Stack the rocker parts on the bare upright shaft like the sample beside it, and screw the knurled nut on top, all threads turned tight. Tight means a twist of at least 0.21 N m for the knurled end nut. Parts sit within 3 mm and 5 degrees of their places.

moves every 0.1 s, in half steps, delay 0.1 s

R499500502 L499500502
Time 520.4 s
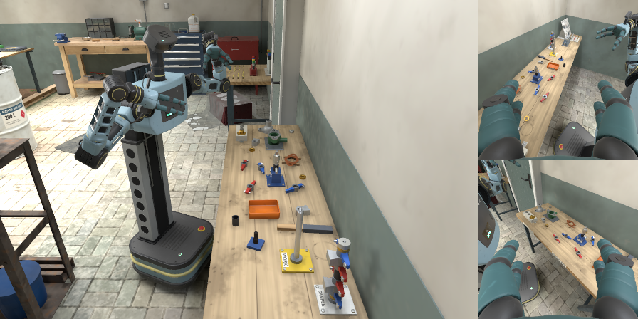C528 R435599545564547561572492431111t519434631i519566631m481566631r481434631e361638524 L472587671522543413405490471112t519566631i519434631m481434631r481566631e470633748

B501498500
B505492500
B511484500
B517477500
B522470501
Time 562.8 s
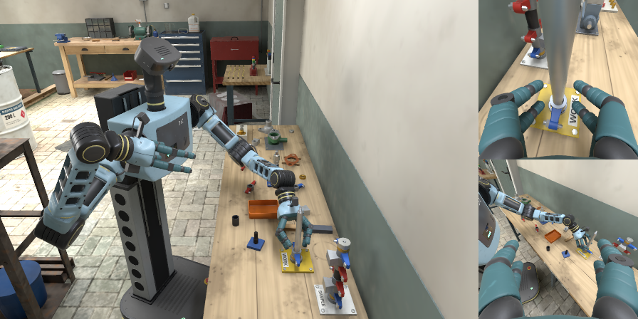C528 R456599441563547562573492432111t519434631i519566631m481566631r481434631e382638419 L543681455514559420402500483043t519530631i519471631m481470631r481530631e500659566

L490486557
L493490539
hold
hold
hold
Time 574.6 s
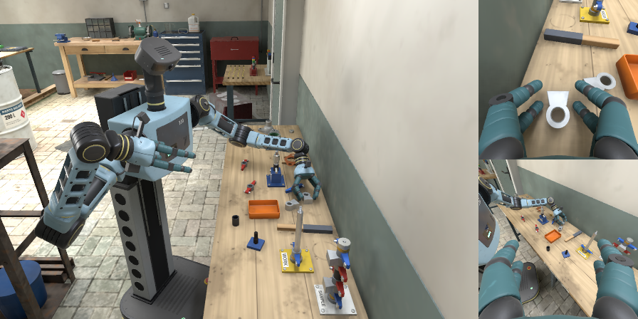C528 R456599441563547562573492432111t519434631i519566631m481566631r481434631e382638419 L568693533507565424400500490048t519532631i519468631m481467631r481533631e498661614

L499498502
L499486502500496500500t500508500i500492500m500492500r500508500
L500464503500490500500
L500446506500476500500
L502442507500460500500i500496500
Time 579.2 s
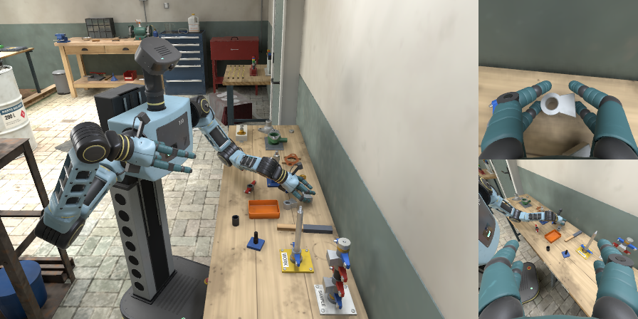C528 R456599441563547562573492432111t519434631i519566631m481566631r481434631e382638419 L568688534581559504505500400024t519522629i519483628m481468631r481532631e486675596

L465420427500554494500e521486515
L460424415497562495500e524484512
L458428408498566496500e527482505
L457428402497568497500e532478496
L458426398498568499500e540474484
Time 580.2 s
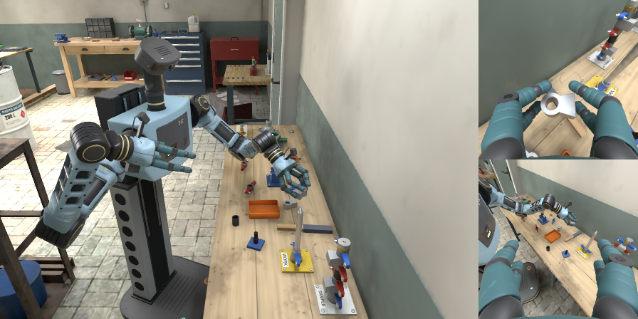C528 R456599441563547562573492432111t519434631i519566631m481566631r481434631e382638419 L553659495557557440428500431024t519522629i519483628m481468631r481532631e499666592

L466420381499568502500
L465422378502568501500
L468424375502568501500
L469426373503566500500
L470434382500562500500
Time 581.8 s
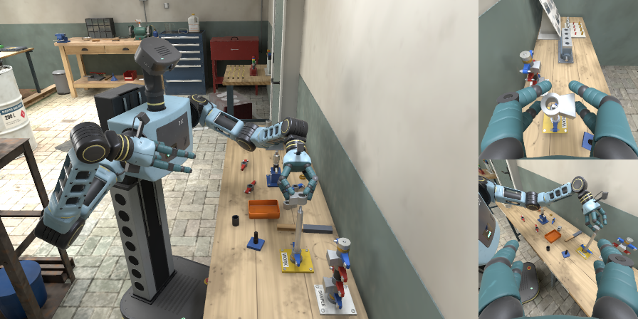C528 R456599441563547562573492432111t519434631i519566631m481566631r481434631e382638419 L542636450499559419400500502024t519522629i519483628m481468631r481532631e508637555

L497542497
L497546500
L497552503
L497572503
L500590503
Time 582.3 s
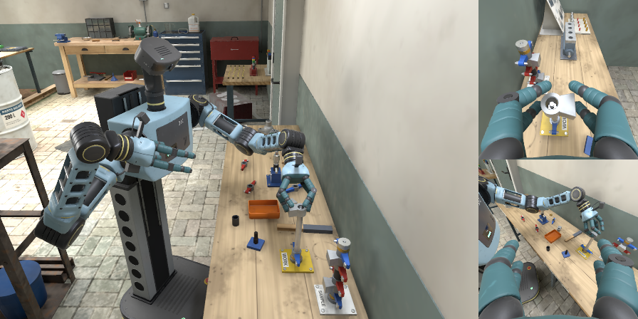C528 R456599441563547562573492432111t519434631i519566631m481566631r481434631e382638419 L541647449501559419400500499024t519522629i519483628m481468631r481532631e506643556

L499606502
L497610503e482542511
L497610503e482538511
L499608504
L497592503
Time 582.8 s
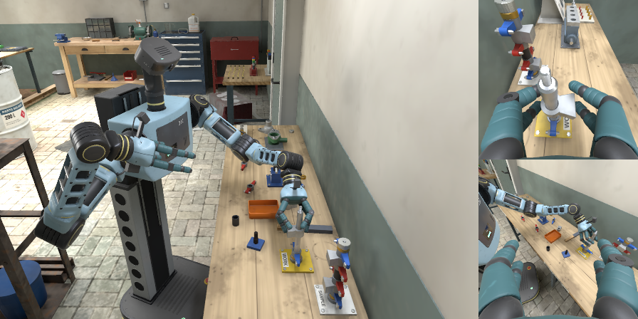C528 R456599441563547562573492432111t519434631i519566631m481566631r481434631e382638419 L542669449501559419400500499024t519522629i519483628m481468631r481532631e502652558

L497570503m500515497r500485497
L497542503t500504501i500494501m500510498r500490498
Lt500512502i500484503m500499500r500501500
Lt500517502i500478503m500492500r500508500
L500498503t500514501i500481502m500492500r500509500
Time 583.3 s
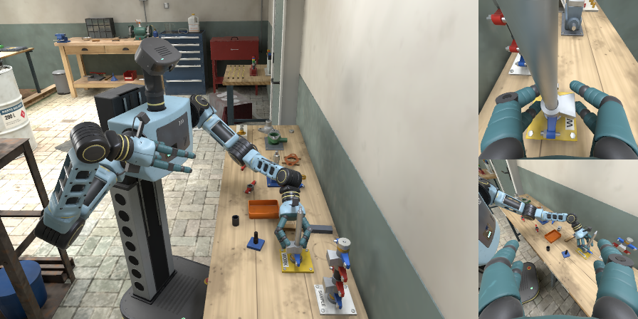C528 R456599441563547562573492432111t519434631i519566631m481566631r481434631e382638419 L541681449501559419400500499038t519529631i519475630m481467631r481533631e500655558

L500496503m500492500r500509500
L499492504m500496500r500504500
L498480514
L498470527t500501500
L498466548
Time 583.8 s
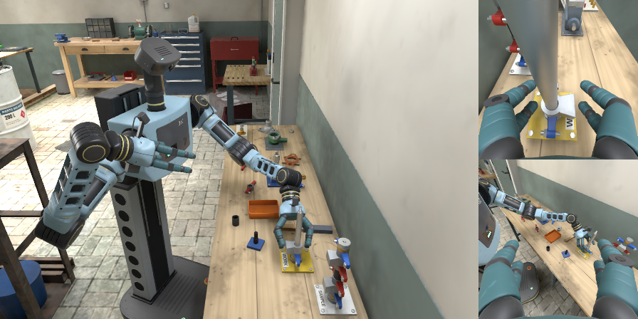C528 R456599441563547562573492432111t519434631i519566631m481566631r481434631e382638419 L541680449501559419400500499064t519540631i519460631m481459631r481541631e501655559

L498470564
L499480568
L500484558
L499492538
hold
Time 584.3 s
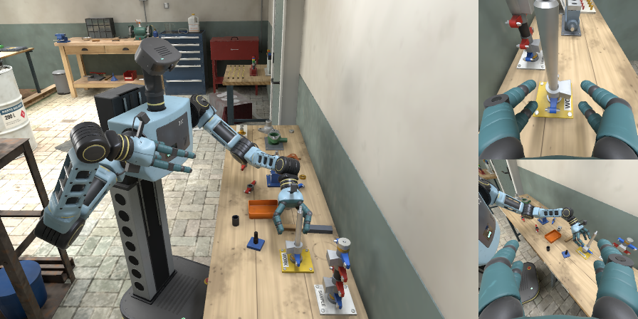C528 R456599441563547562573492432111t519434631i519566631m481566631r481434631e382638419 L541674461501559419400500498065t519540631i519460631m481459631r481541631e503659571

hold
hold
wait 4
L499496504
hold
hold
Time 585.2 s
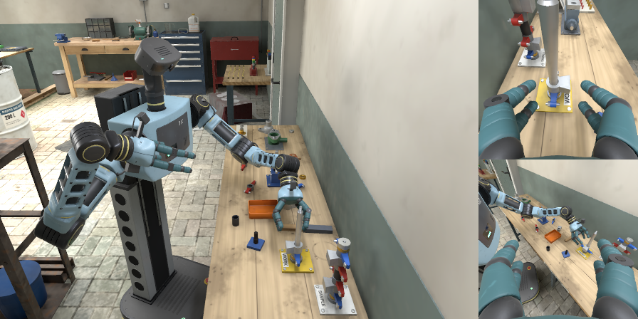C528 R456599441563547562573492432111t519434631i519566631m481566631r481434631e382638419 L541674463501559419400500499065t519540631i519460631m481459631r481541631e503659571

hold
L487492536500506500500t500494500i500506500m500506500r500494500
L477486573499512502500t500498500i500502500m500503500r500497500
L467482612496518502500t500494500i500508500m500509500r500491500
L462480633496520502500t500495500i500505500m500505500r500495500e494522614
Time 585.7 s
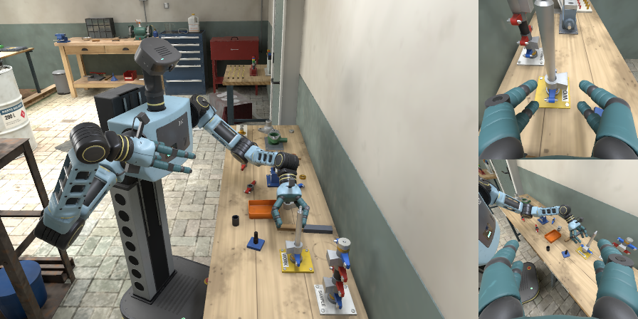C528 R456599441563547562573492432111t519434631i519566631m481566631r481434631e382638419 L539672469498559419400500502059t519537631i519463631m481462631r481538631e502662580

L458478643496522502500m500505500r500495500
L456478647499522502500t500495500i500505500m500505500r500496500
L454478648499520502500t500496499i500506499m500506499r500494499
L456480649499518502500t500498500i500503500m500503500r500497500
L457482651499516502500t500496499i500507499m500506499r500493499
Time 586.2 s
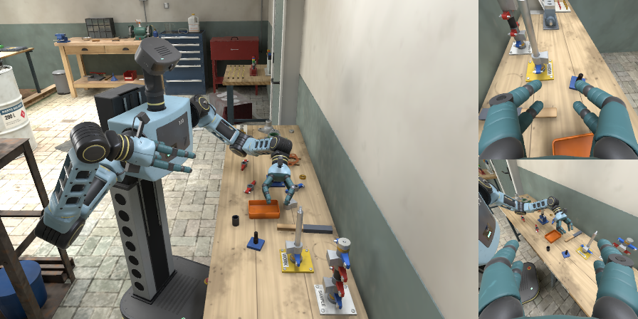C528 R456599441563547562573492432111t519434631i519566631m481566631r481434631e382638419 L530668499487557419401499515044t519530631i519470631m481470631r481530631e498665606

L459486652499514502500t500500501i500499500m500499500r500500501
L459488652i500499500
L460490650
L462494652502502501500e414458616
L463498650502498501500r500501500e398464600
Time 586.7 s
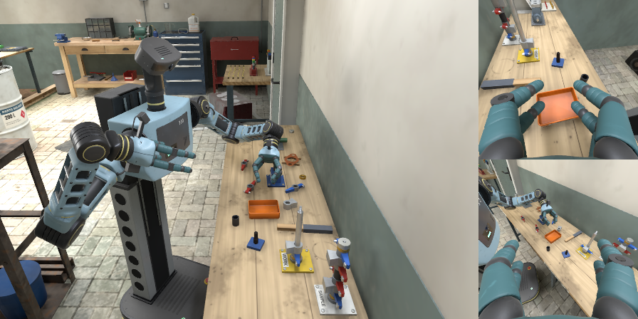C528 R456599441563547562573492432111t519434631i519566631m481566631r481434631e382638419 L522665530482556419402499521043t519530632i519471631m481470631r481529631e484659633

L464502652502494501500e379482576
L464506652503490500500e366502548
L466512653504482501500t500500499
L466518653504476501500
L466526653504470501500
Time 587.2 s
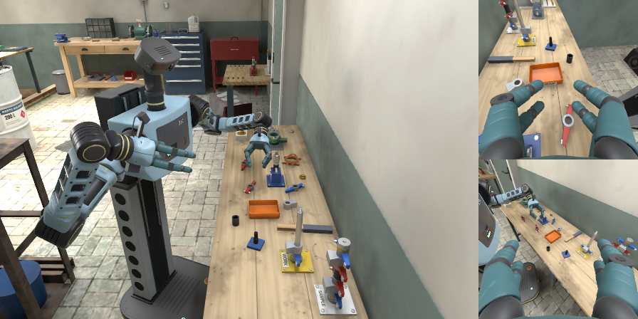C528 R456599441563547562573492432111t519434631i519566631m481566631r481434631e382638419 L515666561489556418401499513043t519530631i519470631m481470631r481530631e455659643

L466530653504464501500
L464534652504458501500
L463538650504452501500
L460542648504448501500
L459544642506444500500
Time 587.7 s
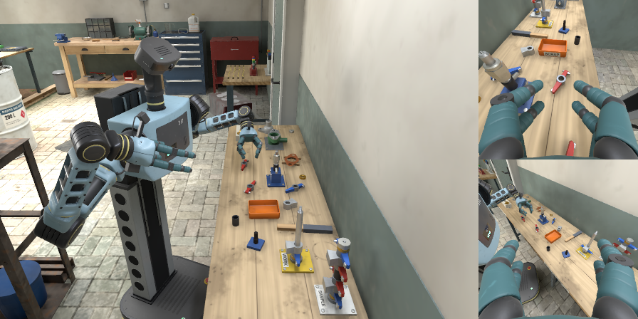C528 R455599442563547562573492432111t519434631i519566631m481566631r481434631e382638419 L509672592513557419401499484043t519530631i519470631m481470631r481530631e426661634

L462542623506448500500
L466536600504456501500e443512435
L476524564504472501500e471518451
L488514532502484501500
hold
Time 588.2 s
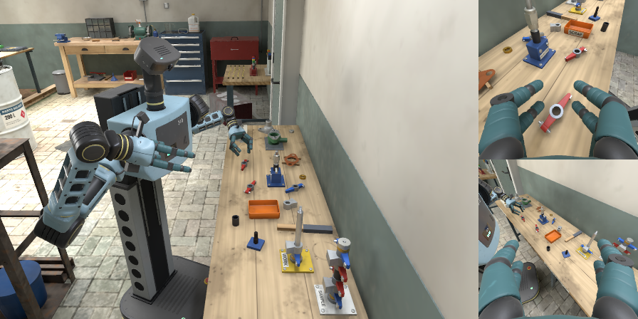C528 R455599442563547562573492432111t519434631i519566631m481566631r481434631e382638419 L503679613537558428411500455043t519530631i519470631m481470631r481530631e414662623

hold
hold
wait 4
L501502498
hold
hold
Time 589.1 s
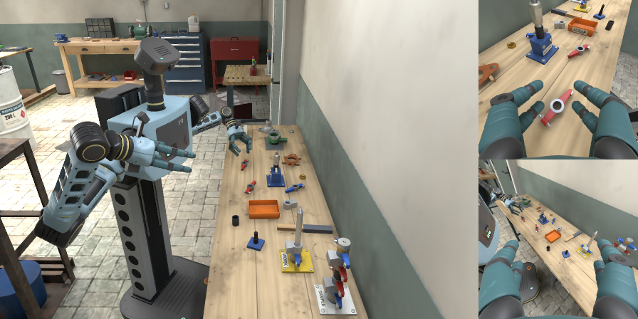C528 R455599441563547562573492432111t519434631i519566631m481566631r481434631e382638419 L503680614538559429412500453043t519530631i519470631m481470631r481530631e414663623

hold
L507530492
L513558485500502500500
L513572485
L509568489t500495500i500506500m500505500r500493499
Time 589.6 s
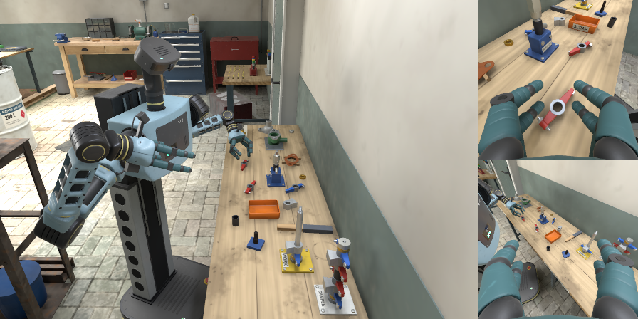C528 R455599441563547562573492432111t519434631i519566631m481566631r481434631e382638419 L504687612537558428411500454043t519530631i519470631m481470631r481530631e415665621

L504546495t500489500i500512500m500511500r500487499
L501526498t500489500i500512500m500511500r500488500
L500512500t500489500i500510500m500511500r500490500
L499508502t500496500i500505500m500499500r500502500
Li500501500m500501500r500499499
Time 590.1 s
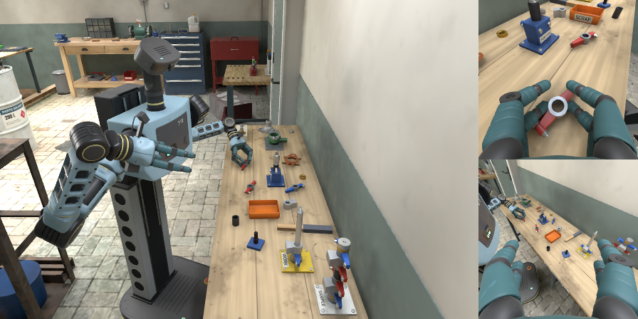C528 R455599441563547562573492432111t519434631i519566631m481566631r481434631e382638419 L505693611537559428411500454018t519517631i519483631m481478631r481521632e415666620

Lt500499499i500504498m500506498r500493497
L500500500t500495498i500510496m500513496r500486496
Lt500492497i500515494m500518494r500481494
Lt500493497r500482494
Li500507497
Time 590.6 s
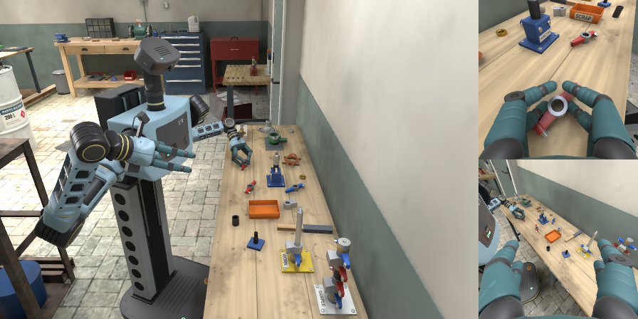C528 R455599441563547562573492432111t519434631i519566631m481566631r481434631e382638419 L505694611537559428411500454002t519512629i519493627m481478631r481520631e415666619

hold
L504486493500504500500t500499500
L507462480499510502500t500505502i500493503m500508498r500492498
L518442452499522502500t500507503i500490504m500505499r500495499
L525432419499534502500t500504502i500493503m500508498r500492498
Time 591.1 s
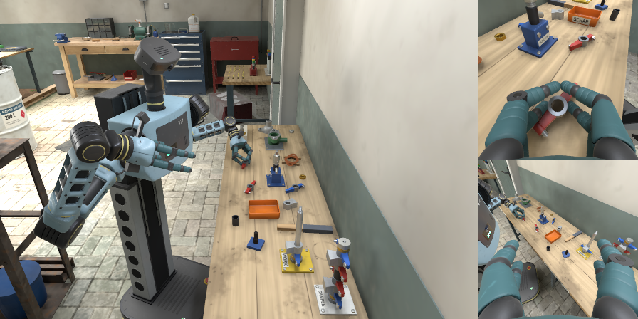C528 R455599442563547562573492432111t519434631i519566631m481566631r481434631e382638419 L506689608533559426409499459005t519513629i519492628m481478631r481520631e417666622

L533434391497542503500t500498499i500503499m500514496r500486495
L535436374497546503500t500493497i500509496m500518494r500482493
L533440367497542503500
L530440364499538502500t500497499r500483494
L527442362500532500500i500502499
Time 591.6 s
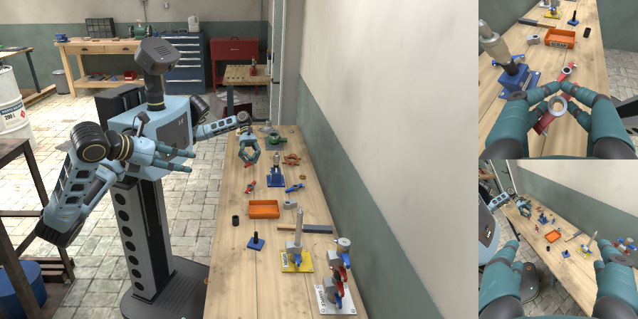C528 R456599442563547562573492432111t519434631i519566631m481566631r481434631e382638419 L513676582508559419401497487000t519510628i519496626m481478631r481519631e436667632

L525442363500528500500t500502501i500498501m500513496r500487496
L524442362498522499500t500504501i500494502m500510497r500491497
L524440362498518499500t500499500i500501500m500516495r500485495
L522440364500512497500t500498499i500503499m500518494r500483494
L522440364500508497500i500505498
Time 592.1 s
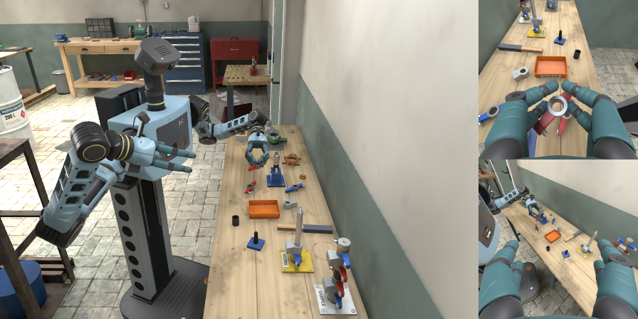C528 R456599441563547561572492432111t519434631i519566631m481566631r481434631e382638419 L518664553495559420400497504000t519510628i519495627m481478631r481520631e464666635

L522440364m500517494e636480456
L521440362498500496500i500502499e628486434
L521440362498494496500e620490413
L521442362498490496500e609490396
L522442361498486496500
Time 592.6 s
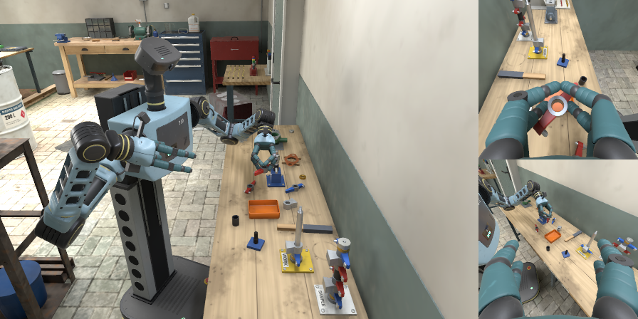C528 R456599441563547561572492432111t519434631i519566631m481566631r481434631e382638419 L523653524496560420400498504000t519510628i519496626m481479631r481519631e491662622

L524442359498482496500
L525444358498478496500
L525448358500474497500
L525452358500468497500
L528454358500464497500
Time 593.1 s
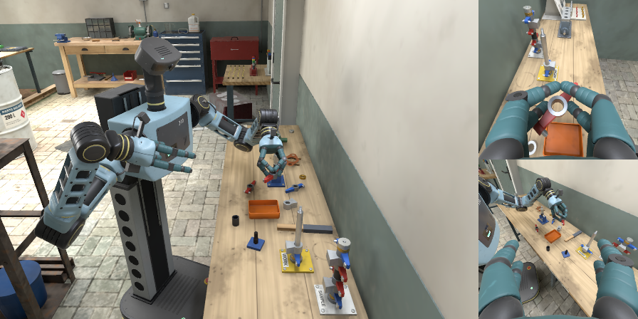C528 R456599441563547561572492432111t519434631i519566631m481566631r481434631e382638419 L529643495509561421401499488000t519510628i519496626m481479631r481519631e507658595

L531458357498458496500
L533464357497454497500
L538470358495450496500
L539478362495446496500
L538484377495448496500
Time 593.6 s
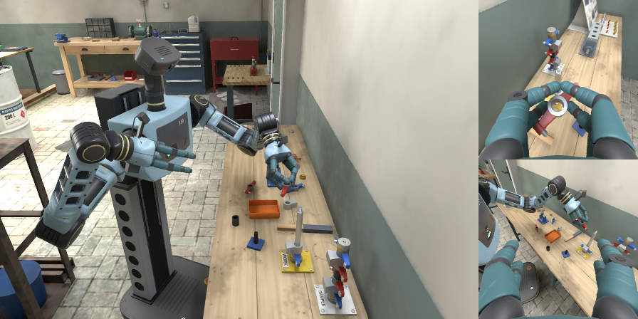C528 R456599441563547562573492432111t519434631i519566631m481566631r481434631e382638419 L538637465534561428410500457000t519510628i519496626m481479631r481519631e509647566

L532490398495454496500
L523494430497466497500
L511494462
hold
hold
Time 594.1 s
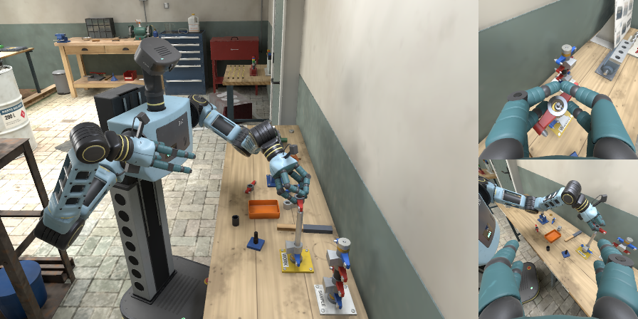C528 R456599441563547562573492432111t519434631i519566631m481566631r481434631e382638419 L544636450550560437421500438000t519510628i519496626m481479631r481519631e505640552

hold
L499498502
hold
hold
hold
L503516497498496499500
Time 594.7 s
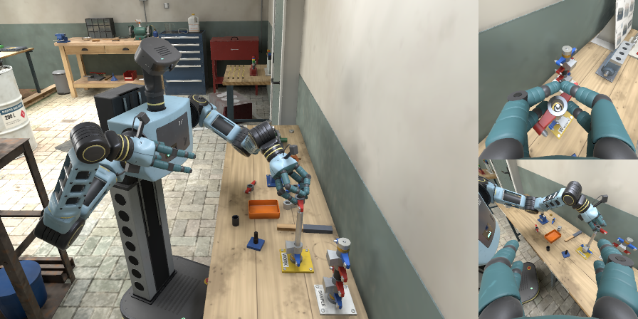C528 R456599441563547562573492432111t519434631i519566631m481566631r481434631e382638419 L544636450550559437422500438000t519510628i519496626m481479631r481519631e504640551

L505532491498494499500
L505542491
L501544496
L499550502
L497562503e495526512
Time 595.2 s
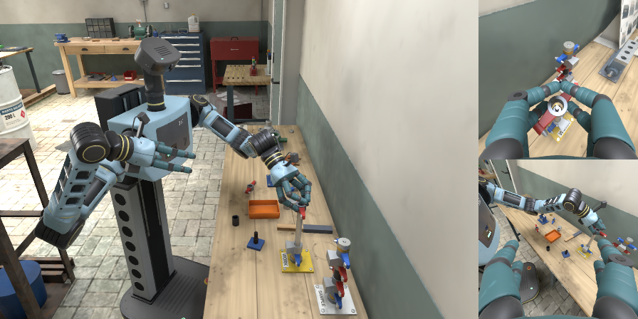C528 R456599441563547562573492432111t519434631i519566631m481566631r481434631e382638419 L545643448552559438423500436000t519510628i519496626m481479631r481519631e503644551

L497582503
L499600502
L500610503
L497612503
L497596503
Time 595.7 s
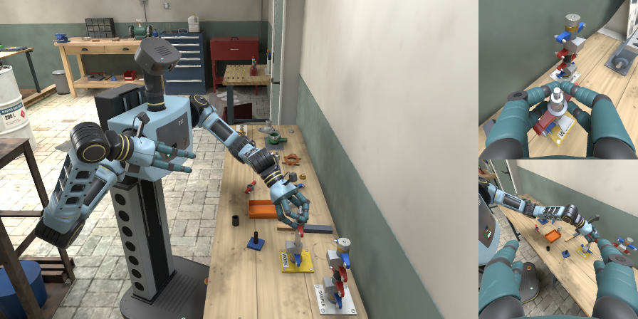C528 R456599441563547562573492432111t519434631i519566631m481566631r481434631e382638419 L545662448552559438423500436000t519510628i519496626m481478631r481519631e500652555

L497576503i500501499e488522508
L497546503t500504501i500495501m500511496r500489496
Lt500513503i500483504m500500499r500501499
Lt500519503i500476505m500493500r500510500
Li500478504m500492500r500511500
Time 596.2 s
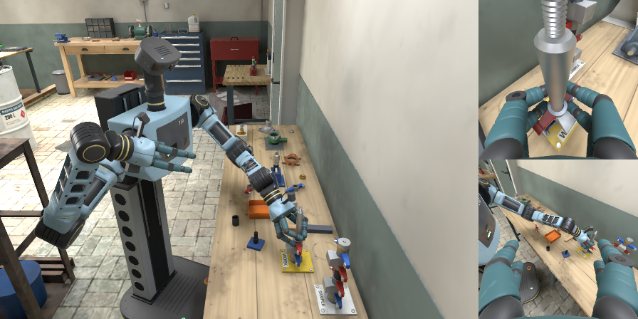C528 R456599441563547562573492432111t519434631i519566631m481566631r481434631e382638419 L545675448552559438423500436006t519514629i519492627m481478631r481520631e498655556

L500496503m500492500r500511500
L499494504m500496500r500505500
L492480512
L483468523
L470466538r500499500
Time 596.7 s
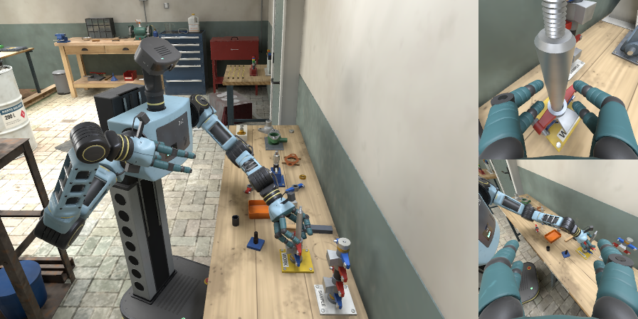C528 R456599441563547562573492432111t519434631i519566631m481566631r481434631e382638419 L544673449552558438423500436043t519529631i519470631m481470631r481531631e499656558

L460472550
L458480551
L464486545
L477490530
Le505502510
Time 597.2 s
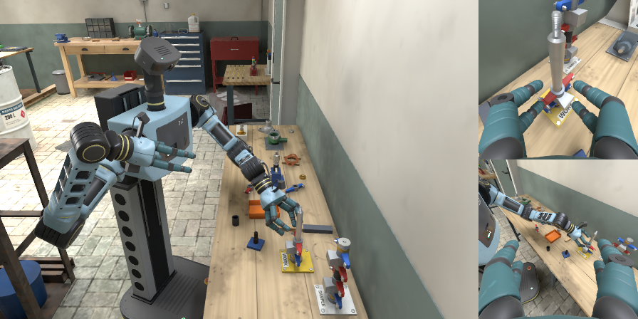C528 R455599441563547562573492432111t519434631i519566631m481566631r481434631e382638419 L537668457552558438423500436043t519529631i519470631m481470631r481530631e499660564

hold
hold
hold
hold
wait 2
L496498505
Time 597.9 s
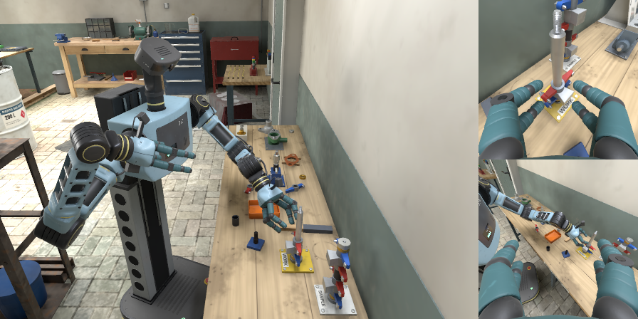C528 R456599441563547562573492432111t519434631i519566631m481566631r481434631e382638419 L536668459552559438423500436043t519529631i519470631m481470631r481530631e499660565

hold
hold
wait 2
R499498504
R501494511506498502500 L500498503
R502488525518496507500
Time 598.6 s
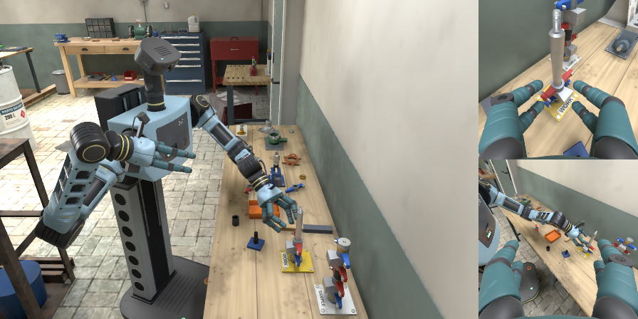C528 R456599442563547562573493432111t519434631i519566631m481566631r481434631e382637419 L536668459552559438423500436043t519529631i519470631m481470631r481530631e499661566

R503480542532494515500
R504470559549492523500
R503458574565490535500
R501444585582486549500
R499430587599482566500
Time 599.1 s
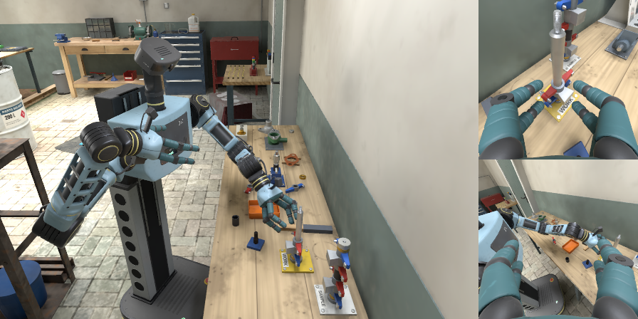C528 R456593452553535577575525438111t519434631i519566631m481566631r481434631e382635419 L536668459552559438423500436043t519529631i519470631m481470631r481530631e499660566

R500414582611478585500e504480493
R504402569623474606500e507480492
R516392548633466628500e507478492
R537388519641460648500e505474494
R567390484650452666500e505472494
